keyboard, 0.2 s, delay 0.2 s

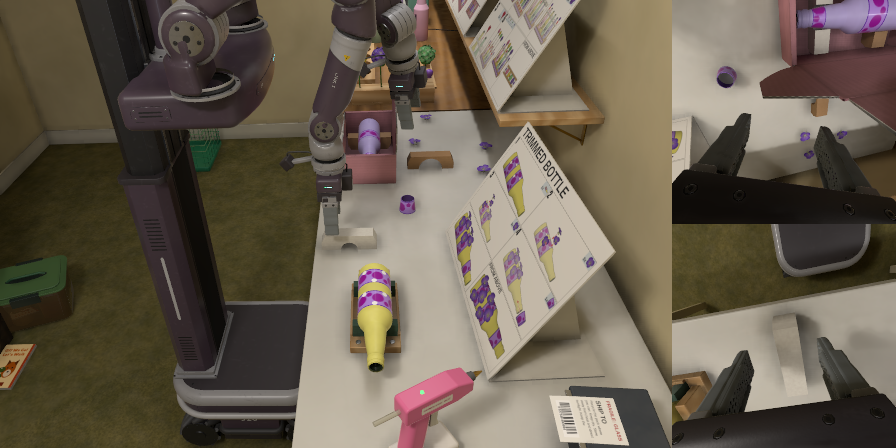R -45 700 1016, 0 100 -1, 4 1 100, 70. L 140 560 1225, 17 96 20, 29 -24 93, 70. Base. Camera 777, -3 57 82, 100 5 0

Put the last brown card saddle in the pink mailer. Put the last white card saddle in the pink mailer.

L> d33 f30 w25 k3 q5 j2
